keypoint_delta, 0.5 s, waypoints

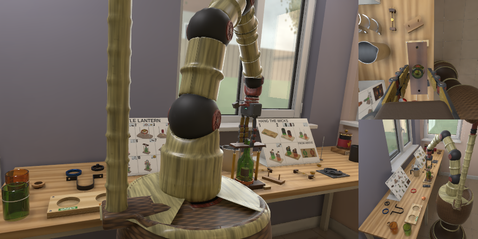R 329 266 1125, 0 100 1, 36 1 -93, 53. Base. Camera 486, 1 16 99, 100 -6 0

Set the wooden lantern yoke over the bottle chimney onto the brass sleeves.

R500508501503499491497499509 B500500500
